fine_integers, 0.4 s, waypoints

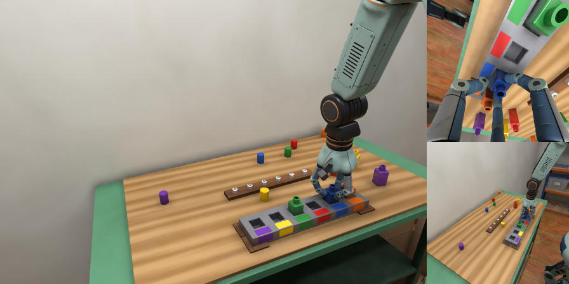R 368 -85 924, 6 -9 -99, 100 -2 6, 25, tips 0 -15 145, 20 11 146, -20 12 146. Base. Camera -115 401 1376, 87 -27 -42, -33 -94 -6
36783,-8459,92384,21714,21179,-314,2471,0,-1538,14469,1955,1081,14557,-2031,1151,14595,0,0,0

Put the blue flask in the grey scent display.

36782,-8463,91427,21726,21183,-324,940,0,-1127,14267,-355,671,13456,469,551,13395,1,15,0
